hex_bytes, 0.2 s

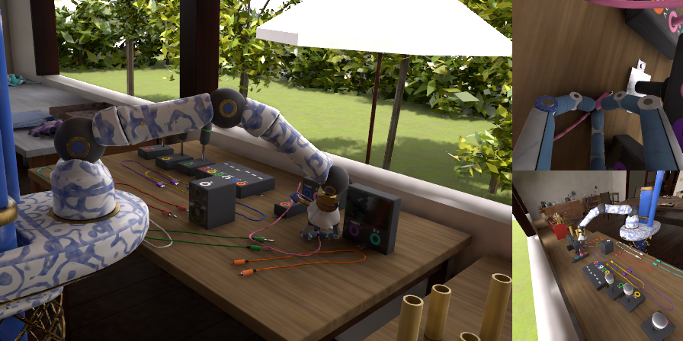R 205 610 1323, -4 84 54, 84 -27 48, 10, tips 0 -13 132, 12 6 132, -11 6 133. Base. Camera 1376, 1 31 95, 100 -5 0

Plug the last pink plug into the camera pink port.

800800800800800800F368008227FF81780F8007E68147F6800800800
